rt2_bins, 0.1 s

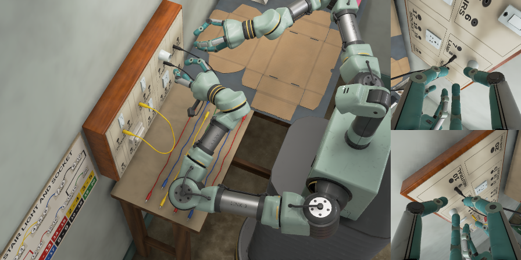R 581 -200 381, 86 42 -30, -52 74 -42, 36, tips 0 -26 146, 22 13 147, -23 13 147. L 573 -66 388, 86 -42 -30, 51 75 42, 35, tips 0 26 147, 22 -13 147, -22 -13 147. Base. Camera 155 766 1660, 20 -45 -87, -91 -41 0

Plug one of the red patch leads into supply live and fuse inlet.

0 116 121 128 123 136 119 190 128 128 128 128 128 128 128 128 128 115 135 126 133 135 138 192 128 128 128 128 128 128 128 128 128 128 128 128
